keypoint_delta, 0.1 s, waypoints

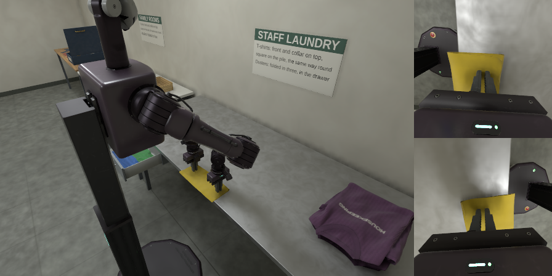R 27 876 883, 0 100 0, -80 0 -60, 8. L -104 876 1052, 0 100 0, 80 0 59, 7. Base. Camera 1693, -2 54 84, 100 4 0

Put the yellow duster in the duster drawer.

R501502500501499503494499497 L501501500502501503495500497 B500500500
